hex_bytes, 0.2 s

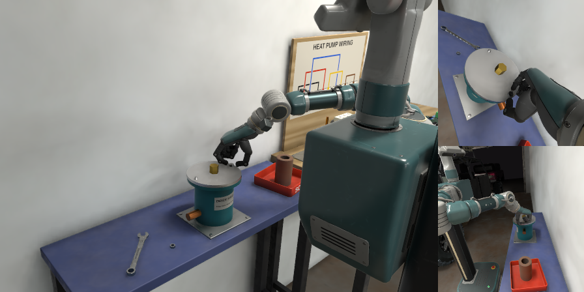R 48 480 1025, -5 100 0, -98 -5 17, 10, tips 17 29 107, 18 65 108, 7 43 73, -10 41 63, -22 40 58. Camera 1407, 1 38 93, 100 -2 0

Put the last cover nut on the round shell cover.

80780F7A5800800800E33800800800800800800800800800800801810800800800
